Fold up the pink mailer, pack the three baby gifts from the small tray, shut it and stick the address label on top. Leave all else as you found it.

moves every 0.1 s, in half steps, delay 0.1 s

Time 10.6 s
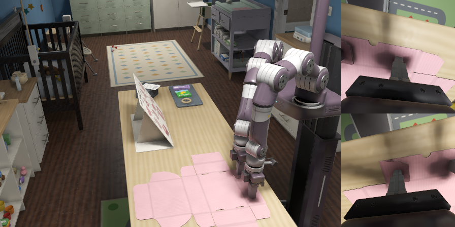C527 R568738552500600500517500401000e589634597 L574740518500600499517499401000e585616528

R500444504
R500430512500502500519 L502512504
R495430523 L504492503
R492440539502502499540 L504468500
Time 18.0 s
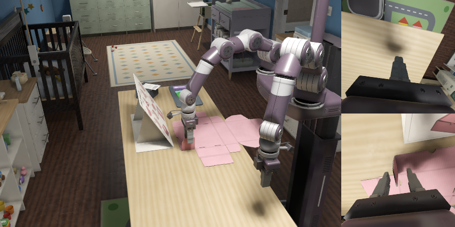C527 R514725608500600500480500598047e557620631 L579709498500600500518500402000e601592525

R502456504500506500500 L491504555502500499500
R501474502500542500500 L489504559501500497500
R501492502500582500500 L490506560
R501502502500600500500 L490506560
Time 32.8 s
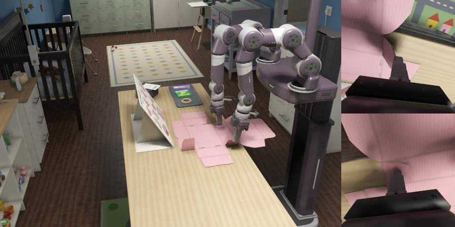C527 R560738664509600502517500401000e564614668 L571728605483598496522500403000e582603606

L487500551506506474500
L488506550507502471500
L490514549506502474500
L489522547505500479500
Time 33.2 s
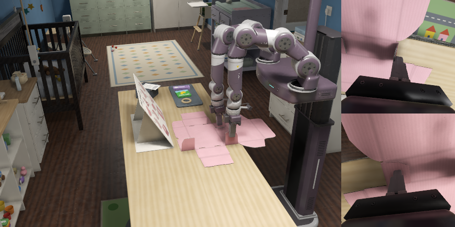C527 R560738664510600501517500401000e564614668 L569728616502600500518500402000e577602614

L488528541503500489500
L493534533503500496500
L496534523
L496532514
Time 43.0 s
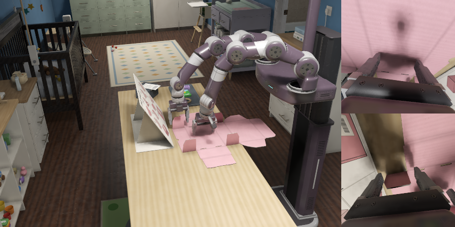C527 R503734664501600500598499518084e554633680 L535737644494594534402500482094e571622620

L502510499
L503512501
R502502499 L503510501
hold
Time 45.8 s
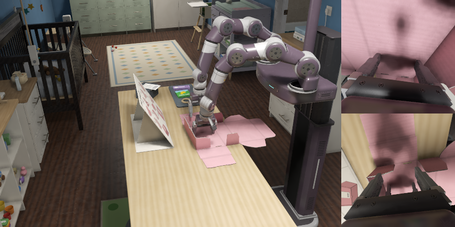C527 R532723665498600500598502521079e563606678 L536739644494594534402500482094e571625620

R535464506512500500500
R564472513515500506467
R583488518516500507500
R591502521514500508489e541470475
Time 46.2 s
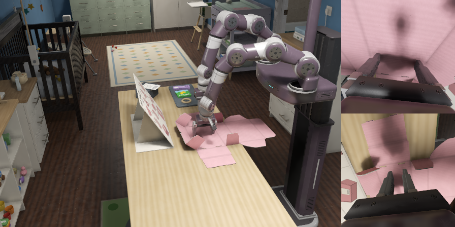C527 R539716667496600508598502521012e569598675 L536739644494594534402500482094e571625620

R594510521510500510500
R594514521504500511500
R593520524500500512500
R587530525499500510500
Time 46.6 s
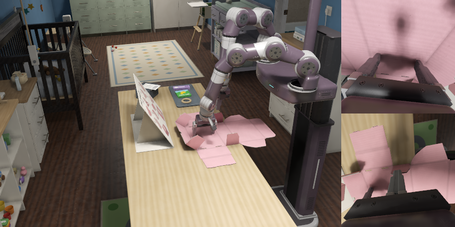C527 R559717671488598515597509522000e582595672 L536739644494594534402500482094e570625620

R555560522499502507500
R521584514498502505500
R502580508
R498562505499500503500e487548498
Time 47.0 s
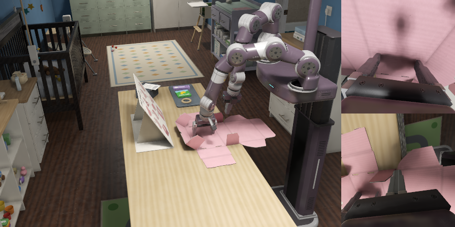C527 R571728675480597514596516521000e595607677 L536739644494594534402500482094e570625620

R499534503e492522498 Le499504503
R501512502
hold
hold
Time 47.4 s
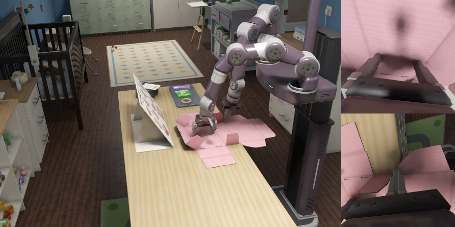C527 R570736675479597513596518521000e594614676 L536739644494594534402500482094e570624620

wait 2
R501504502
hold
R500504500
hold
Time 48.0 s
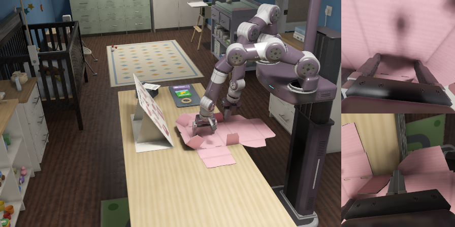C527 R570737676479597513596518521000e594614677 L536739644494594534402500482094e570625620

hold
R491494500 L503516501
R482484501499500498500
R481472499501500490500
R480462497505500484500
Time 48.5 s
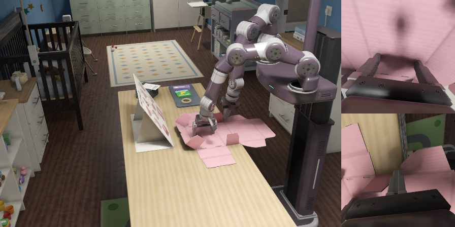C527 R568734676480597513596517521000e592612677 L536739644494594534402500482094e570625620

R475462496506500481500
R468466492506500481500
R460472490504500486500
R454478487
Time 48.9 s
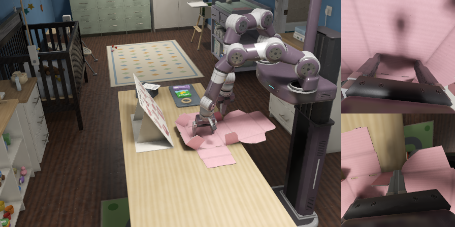C527 R564725675494598517598502522000e576602671 L535739644493594534402500482094e570625620

R448484485
R443490483498500501500
R440500483494500501500
R438510482489500501500
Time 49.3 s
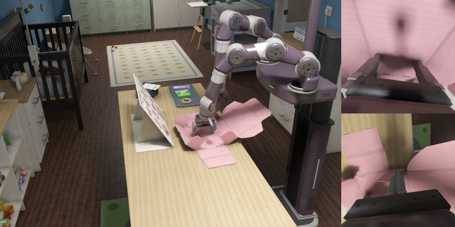C527 R554720672497598517598499522000e570597670 L535739644493594534402499482094e570625620

R443518483486502499500
R454526487482502496500
R463528491482500496500
R473526497487500498500
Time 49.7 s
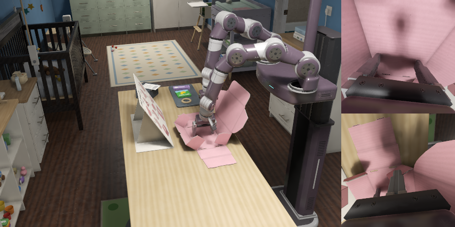C527 R542720668499600507598500521000e565600675 L535739644493594534402500482094e570625620

R486526499495500498500
R496528500
R505526504
hold
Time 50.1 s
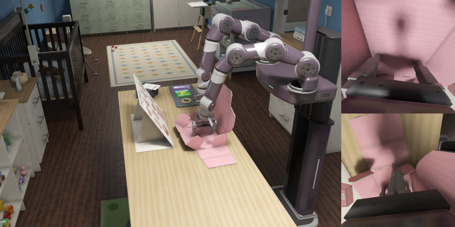C527 R537723667499600500598501521000e562603677 L535739644493594534402500482094e570625620

R515522506
hold
hold
L506498490497500499500
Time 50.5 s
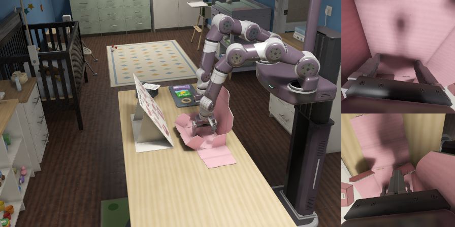C527 R536723667498600500598502521000e562603677 L535739644493594534402500482094e570625620

L504476477492498498500
L498446462490496499497
L499428453487494498495
L495426446485494497500
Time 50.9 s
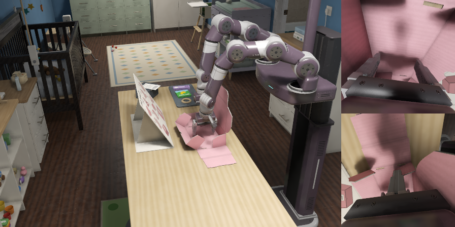C527 R537724667499600500598501521000e562603677 L535733639494595529402500480092e571618618

L490434440482494496500
L478452430481496494500
L466470421478498494500
L460480415478500494500
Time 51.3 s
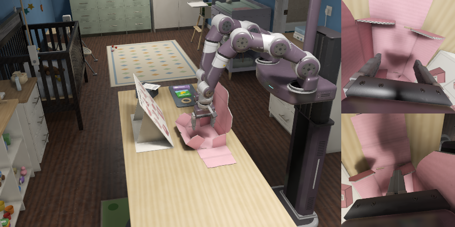C527 R537724667499600500598501521000e562603677 L532719625495598518403500476089e573606613

L458490416479500495497
L467514431482500496500
L476538452486500499500
L488550474
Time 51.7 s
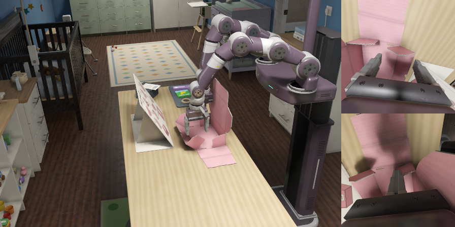C527 R537724667499600500598501521000e562603677 L524717608500600504403501476086e571610607

L500548491496500500500
L513526502
L517508506
R509516504501500497500 L520498507
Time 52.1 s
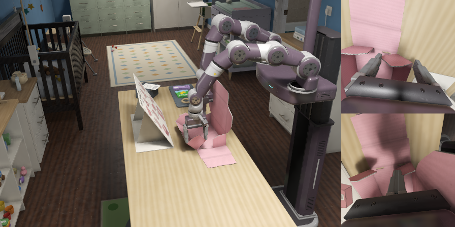C527 R537724667499600500598501522000e562603677 L524725605501600500403501476086e569617607

L525488509
L535484513
L545486516
L548492517
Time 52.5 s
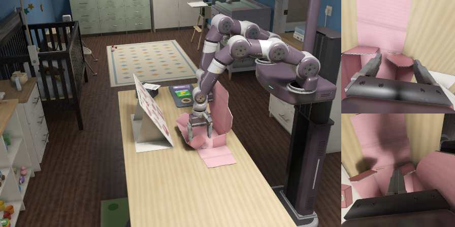C527 R537724667500600500598500521000e562603677 L529723607500600500403500476086e571611608

L548498517
R506516503 L545506516
L542512514
L533516509
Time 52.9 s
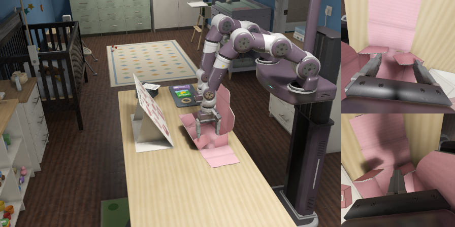C527 R537724667500600500598500521000e562603677 L539721610498600500403498476086e574605610

L523516508
L515518506
L508520502501500497491
L505520502
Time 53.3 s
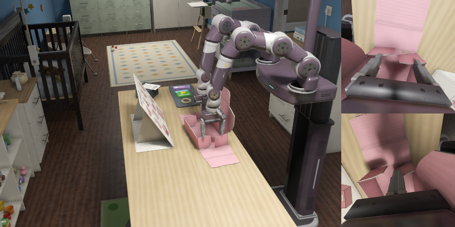C527 R537724667500600500598500521000e562604677 L544723612498600500403498476086e575604611

L503518501502500495500
hold
L502518499
hold
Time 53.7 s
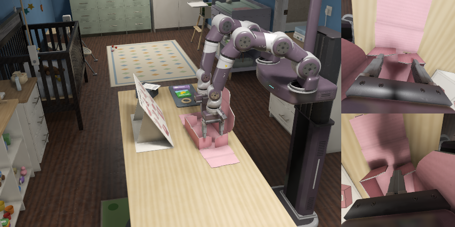C527 R537724667499600500598501521000e562604677 L544723612498600500403498476076e575605611

hold
R501490502502496499500
R489468506499492498523
R464464529500490500500
R445478558500490500539
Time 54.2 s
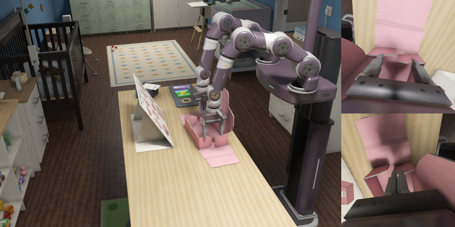C527 R535719669500600499597500525021e563601678 L544723612498600500403498476077e575605611

R448500579500492500500 L500518500
R457520592500494500521
R468532595500496500500
R473536597501496502520
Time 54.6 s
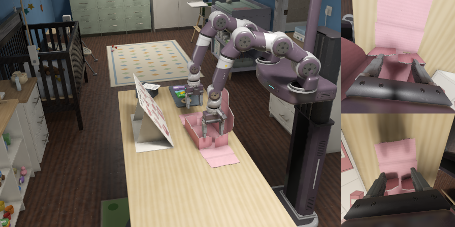C527 R525720687500600499595500531067e559602691 L544723612498600500403498476077e575605611

R476538598503496501500
R478544592503496501507
R485564568
R491580542501498502500
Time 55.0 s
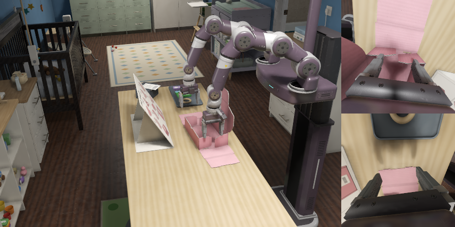C527 R520728708500600499594500534094e554611705 L544723612498600500403498476077e575605611

R496562518
R498534505
R499518498
R501512497
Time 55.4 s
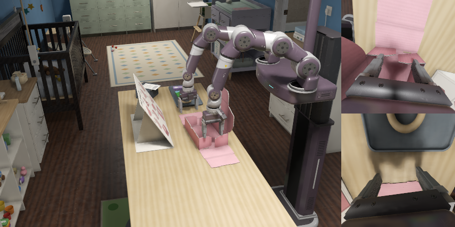C527 R519739712500600499594500534094e552622710 L544723612498600500403498475077e575605611

R501510497
R499510498
hold
hold
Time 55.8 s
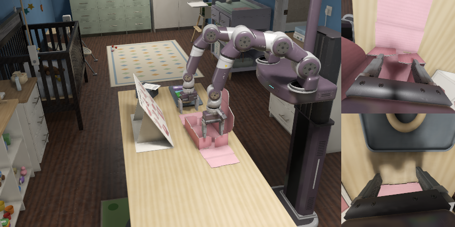C527 R519741712499600500594501534094e551623710 L544723612498600500403498476077e575605611

R501504497
R501502497
R504502491
R505502484
R505504484
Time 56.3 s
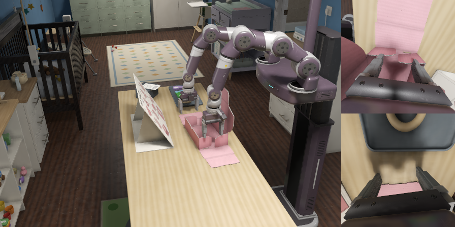C527 R519741711499600500594501534094e551623709 L544723612498600500403498476077e575605611

R502504487
R502500492498500501500
R503496494498500505500
R502490492497504511500
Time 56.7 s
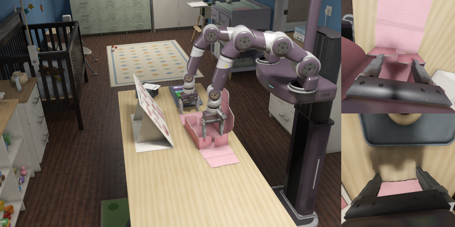C527 R520740709499600499594501533094e551623708 L544723612498600500403498476077e575605611

R502486487494508515500
R501482486495514512500
R501478486497518504500
R499466482499518494500
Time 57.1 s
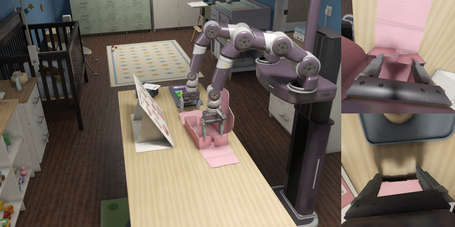C527 R520737708489599497596511526094e553618708 L544723612498600500403498476077e575605611

R502454474500516488500
R507454459501510490500
R510462447501506493500
R512478434501504493500
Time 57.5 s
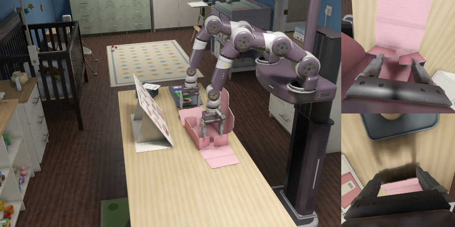C527 R520728703495600499598505517094e555610704 L544723612499600499403499476077e574605611

R512496434
R508522452501504493500
R503542476502502487500
R501552493505500479500
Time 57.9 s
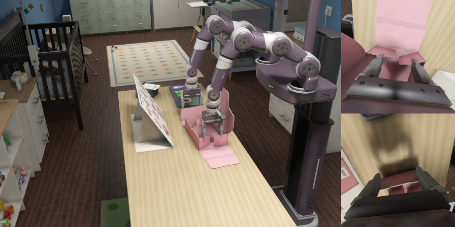C527 R523727691500600500599500515094e555610695 L544723612499600500403499476077e574605611

R499552498506500474500
R497546499506500481500
R499526498504498486500
R501508493501496493500
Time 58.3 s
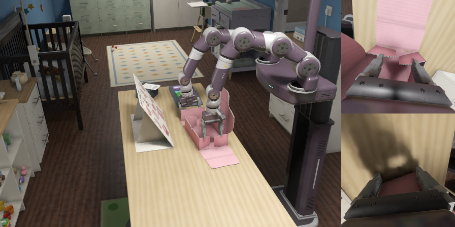C527 R523736690519598504597481515094e551624693 L544723612499600500403499476077e574605611

R502502492500494500500
R502496495
R502490495500498500500
R502480492500500500500
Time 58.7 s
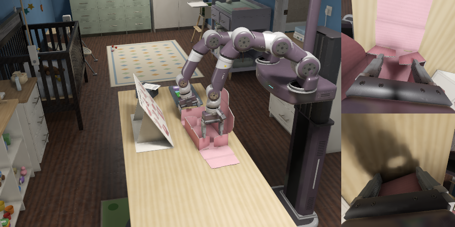C527 R523736689522597506596478519094e551626692 L544723612499600500403499476077e574605611

R503472489500502500500
R505468484496506497500
R506468478492510498500
R503480485493508499500
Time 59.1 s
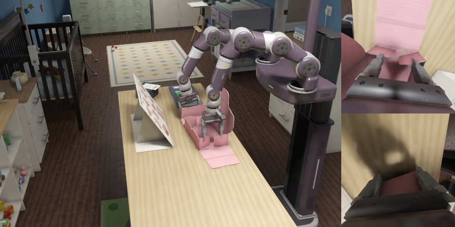C527 R523730687522597504596477518094e552621691 L544723612499600500403499476077e574605611

hold
R501502497
hold
R500504500
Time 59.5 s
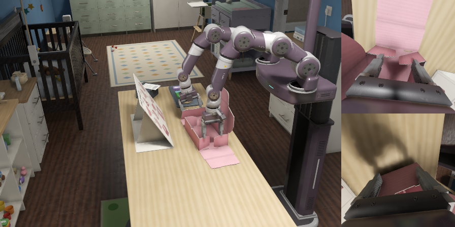C527 R524728686523597500596477515094e553618692 L544723612499600500403499476077e574605611

R494510506505500504500
R489518508510500510500 L506520499
R490534510506500511500
R493546513500498509500 L506522499
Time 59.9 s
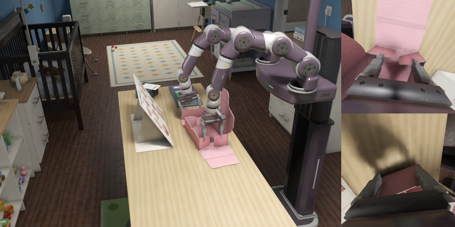C527 R522729687520598504597480515094e553620691 L544723612499600500403499476077e574605611

R498538505502498499500
R503522496503498489500
R501510490501496490500
R501504490499494498500
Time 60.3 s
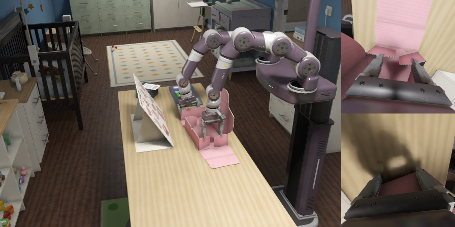C527 R522736689521598506596478517094e551627692 L544724612499600500403499476076e574605611

R501498490498496501500
R502490492
R501480490
R504472486500504500500
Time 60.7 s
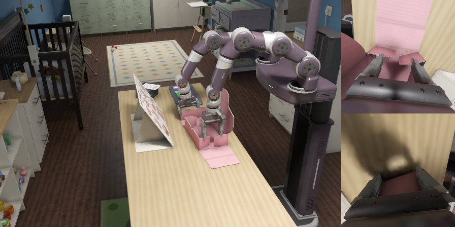C527 R522735688522597506595477520094e551627691 L544724612499600500403499476076e574605611

R505468479495508498500
R506468474492510498500
R505480479495506498500
L506522499
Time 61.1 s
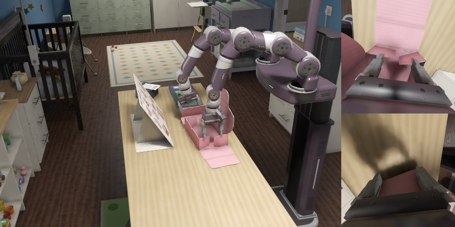C527 R523728685523597502596477516093e553620690 L543723612499600499403498476077e574605611

R501502493497500499500
hold
hold
R509490475496514497500
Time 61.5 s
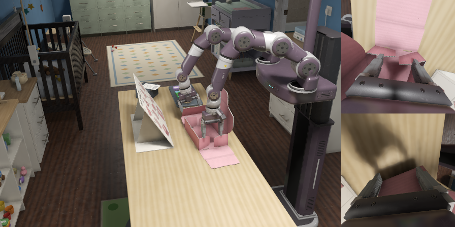C527 R523727684523597501596477515093e553620691 L543723612498600499403498476077e574605611

R515476453495530496500 L506524499
R519478439498534496500
R520486432503534496500
R521498434504534495500
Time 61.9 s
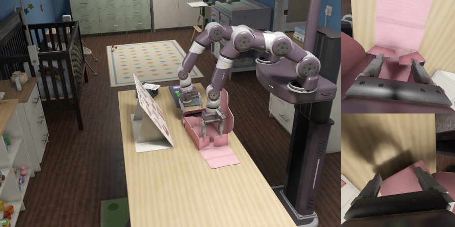C527 R525722677523597496597477497093e554615688 L543724612499600499403498476076e574605611

R519510439504532498500
R517522452505528502500
R514530467506524506500 L505524497
R514538479507516512500
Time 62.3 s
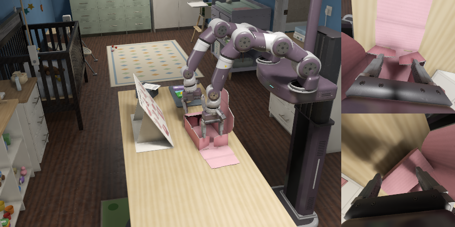C527 R527719666516599495594483471093e558610682 L543724612499600500403499476076e574606611

R511544487510510518500
R511544494508502518500
R509544500505496518500
R506540503505494513500
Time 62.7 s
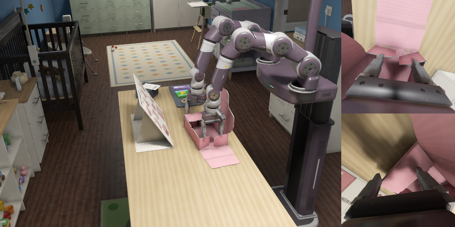C527 R528721663494600499592505461094e562605676 L544724612499600500403499476076e574606611

R508536502503494510500
R506538503501494513500
R505542504500492516500
R496506500500500500500 L496504500500500500500
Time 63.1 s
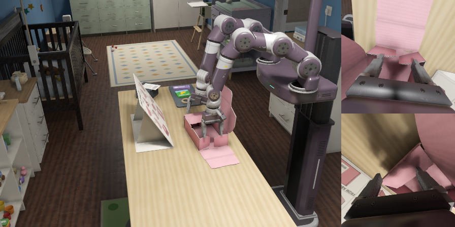C527 R528722663481598499591518463091e564604675 L544724612499600500403499476076e574605611

hold
R465504494502500504500
R465502494502502504500
hold
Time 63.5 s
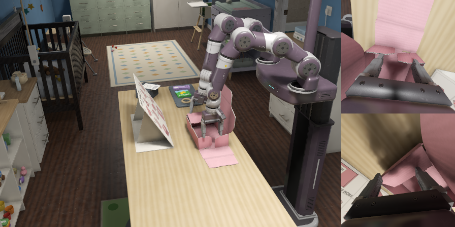C527 R533722664483599498592515464092e564602675 L543723612498600500403498476076e574605611

R457504492503500505500
R459502493
hold
hold
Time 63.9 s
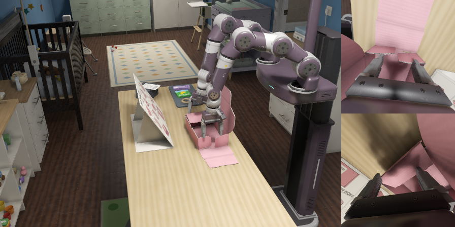C527 R530722663484599499592515463094e564603675 L543723612498600500403498476077e575605611

hold
hold
hold
hold
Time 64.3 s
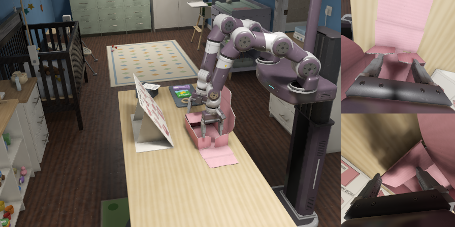C527 R529722663483598500592516464094e564603675 L543723612498600500403498476077e575605611

hold
hold
hold
R491504505498514505500 L503510501502500495493
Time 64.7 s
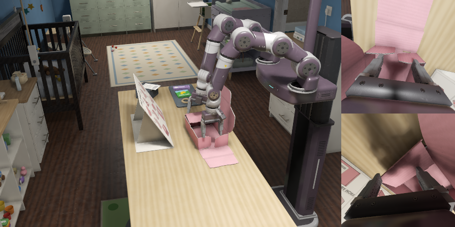C527 R529722663482598500592516463094e564603675 L543723612498600500403498476077e574605611

R492504511498530508500 L505512502
R494504515499534507500 L505514502501500493500
R495504512500532504500 L505514502501500493500
R495506507501520502500 L503514501502500495500
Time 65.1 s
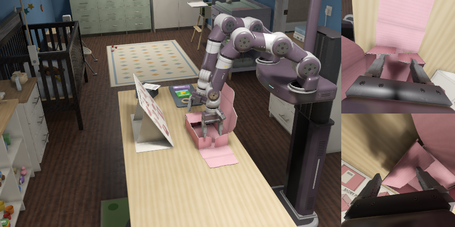C527 R529721665480598501584518448094e565603675 L544723612500600500403500476070e574605611

hold
hold
R489510501506502490500 L501514497501508497500
R489514501510502476500 L502514495501514497500
